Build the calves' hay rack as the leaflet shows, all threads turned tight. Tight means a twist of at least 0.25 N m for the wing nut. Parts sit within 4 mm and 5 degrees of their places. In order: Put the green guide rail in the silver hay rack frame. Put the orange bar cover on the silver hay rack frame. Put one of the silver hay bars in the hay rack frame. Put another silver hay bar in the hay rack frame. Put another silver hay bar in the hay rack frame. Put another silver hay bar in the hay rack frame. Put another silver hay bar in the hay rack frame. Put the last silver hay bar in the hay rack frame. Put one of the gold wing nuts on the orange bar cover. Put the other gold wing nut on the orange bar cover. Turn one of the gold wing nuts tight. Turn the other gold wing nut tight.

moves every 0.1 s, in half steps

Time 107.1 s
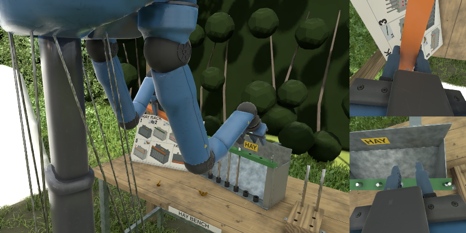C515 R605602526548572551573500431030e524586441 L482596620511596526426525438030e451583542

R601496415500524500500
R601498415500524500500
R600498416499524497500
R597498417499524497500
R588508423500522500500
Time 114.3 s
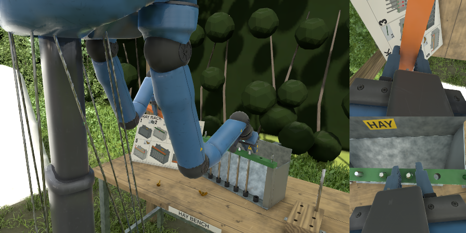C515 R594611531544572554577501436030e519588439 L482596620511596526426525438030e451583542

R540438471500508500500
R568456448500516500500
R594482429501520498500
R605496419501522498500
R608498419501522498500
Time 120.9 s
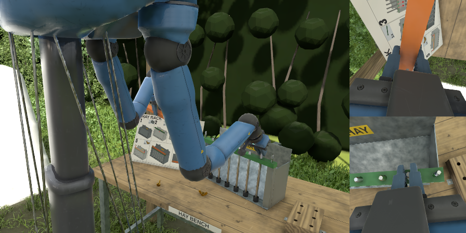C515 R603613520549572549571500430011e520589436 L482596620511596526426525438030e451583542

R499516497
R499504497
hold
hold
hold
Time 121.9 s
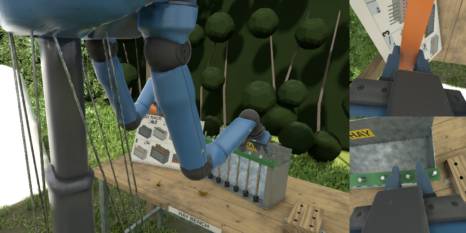C515 R604606519549573548570500429030e521588437 L491596614511596527426526438030e453584540

R528442440484506514500 L588496432502502497500
R544464407476508523500 L598496427500502496500
R552480391473510528500 L600496423499500494500
R554490388472512530500 L601496422497500493500
R552494386472512530500 L601498422494502494500
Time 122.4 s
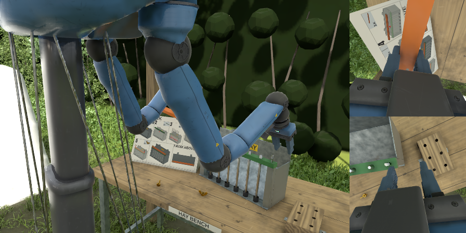C515 R617598493533591526564499423045e535582439 L518596594515595526427529438030e462585531

R550492387474512531500 L598498422494502494500
R545490398476512527500 L598496422493502496500
R537490415479510522500 L599494421490502496500
R525494438485506516500 L599496421488502500500
R517496458492504509500 L598496422487502501500
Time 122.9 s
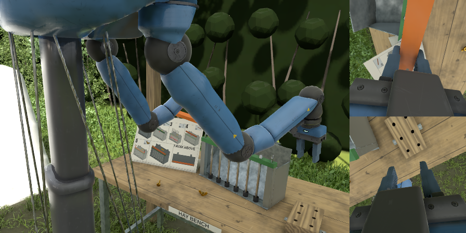C515 R627596470514599506558497418045e551573437 L546596572517597518427525437030e475581527

R507498481 L597496421486504503500
L595496420486504508500
R500498500 L595496420485502512500
R500498500 L594498422485500516500
L580510432484502518500
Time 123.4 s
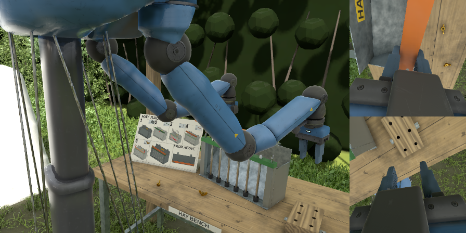C515 R628596468514599506557497418045e553572437 L572596551506600505424507435030e496568524

R500500500499500502500 L563524445488502516500
L535538470495500508500
L511544490
L499542502498500499500
L496532502
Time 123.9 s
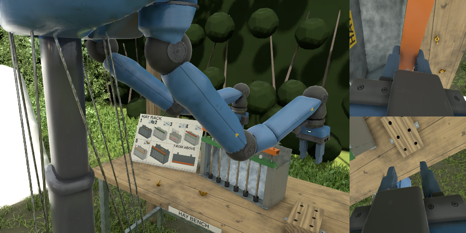C515 R628596469513599505557497418045e553571437 L579607545500600500424500436030e503560522

L496518502
L499504502
R499500497
hold
R498498499 L498498499
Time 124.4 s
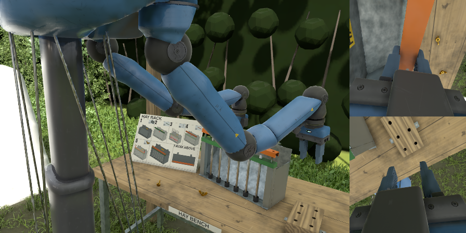C515 R628596468513599505557497418045e553571437 L579609545500600500424500436030e503561522

L497502501
L497508501
L500512500
L500514500
L500516500
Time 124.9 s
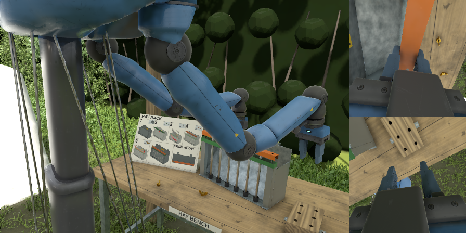C515 R628596468513599505557497418045e553571437 L579613545500600500424500435030e503561522

L498518499
L498516499
L500510500
L498504499
hold
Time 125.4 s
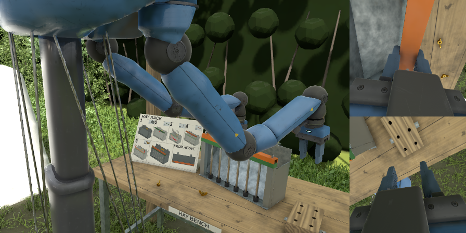C515 R628596468513599505557497418045e553571437 L579617545500600500424500436030e502562522

hold
L500500500500498500520
hold
hold
hold
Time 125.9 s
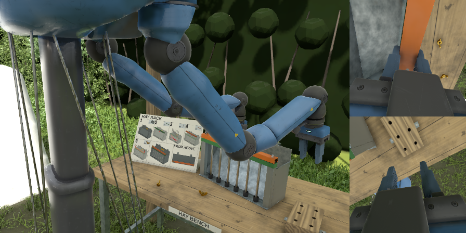C515 R627596468513599505557497418045e553571437 L579617545500600500424500435029e502562522

hold
hold
hold
hold
hold
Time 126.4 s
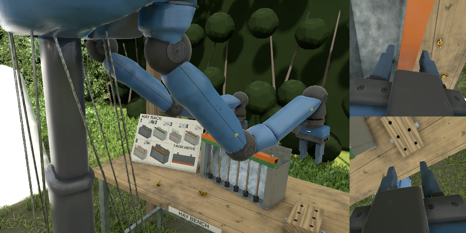C515 R628596468513599505557497418045e553571437 L579617545500600500424500435050e502561522

hold
R495500504501496498500 L500490500
R487504509501492498500 L500474500
R474506519501482498500 L496448500500498500500
R459510531499472497500 L488418500500494500500
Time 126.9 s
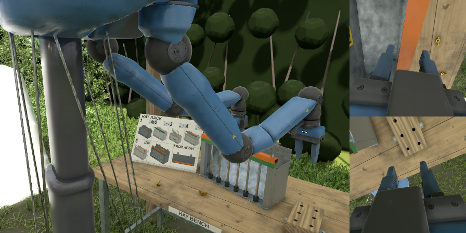C515 R624597471514599507565496424045e551573437 L578608545500600500425500434050e502561522

R443514542499462497500 L470428502501482498495
R429518552500452496500 L443468504501464494500
R422520560499448497500 L426504505502450489500
R420520560499446497500 L423518506500446486500
R418522559498444499500 L423522506501446484500
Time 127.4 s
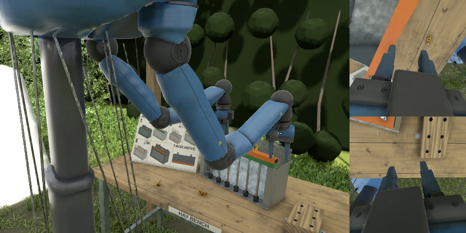C515 R603603486512598513593493463045e538580440 L562603547510599503457507410045e489574521

R418524559496444500500 L421520505500446486500
R421522559496446500500 L420520504497446489500
R422522557496446500500 L420522507495446492500
R419522558496446500500 L419522506494446494500
R419522558493446500500 L419522506494446494500
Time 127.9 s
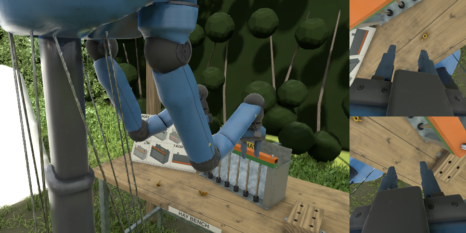C515 R581609503506599512599492515045e527584443 L539609548517598507508506401045e467588516

R418524555492446502500 L417520504493446496500
R420526556491446504500 L416520506492444497500
R421536554491446504500 L416522506491444499500
R422550553490448505500 L417524504490446501500
R426570550491450504500 L417532504491446504500
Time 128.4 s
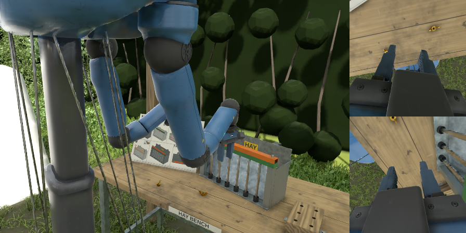C515 R559620518499600503578499562045e520584449 L516615549515599508558498418045e448593509

R431588549494454501500 L418546503489448510500
R439602544498458499500 L421564502486450515500
R446608541499460497500 L423580502486452519500
R455608533499468497500 L429594500489454514500
R467602526500476500500 L435606502494458506500
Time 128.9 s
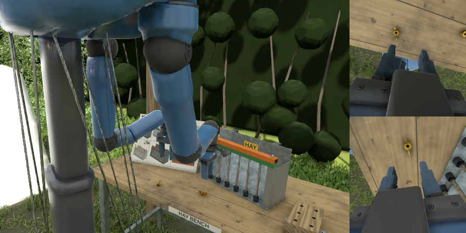C515 R543649529500600499550501587045e514583454 L495637550501600500589499454045e435594502

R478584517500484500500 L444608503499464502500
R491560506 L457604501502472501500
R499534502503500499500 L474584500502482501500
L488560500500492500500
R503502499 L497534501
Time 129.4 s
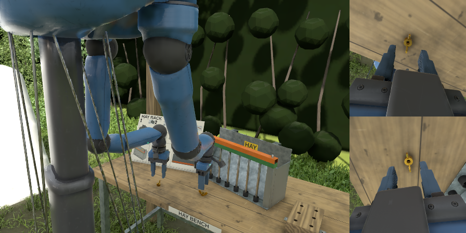C515 R541661530500600500546500589045e514581458 L487660550500600499596500471045e429594496

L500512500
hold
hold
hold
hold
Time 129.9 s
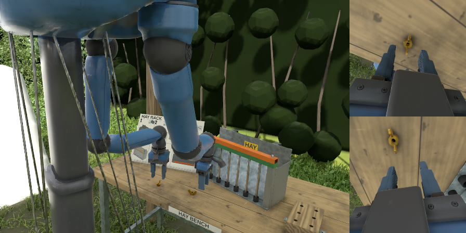C515 R541661530500600500546500589045e514581458 L487661550500600499596500471045e429594496

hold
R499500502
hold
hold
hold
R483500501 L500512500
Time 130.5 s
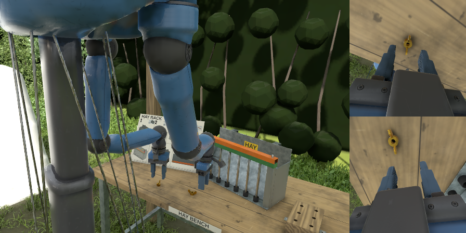C515 R541661530500600500546500589045e514581458 L487661550500600500596500471045e429594496

R465502504500502500500 L502528501
R448506503 L501538503502498501500
R443512504500502500500 L499542502
R458532502 L500536500
R480548502500502500500 L500522500
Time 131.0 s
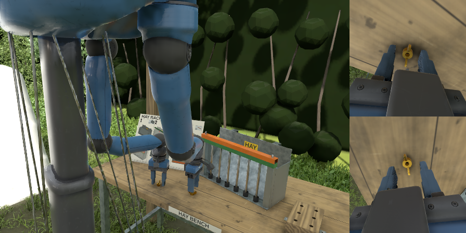C515 R529666531500600500547500588045e509582458 L487671550499600500596501472045e430594497

R494544501 L500510500
R500530500
R500514500
hold
hold
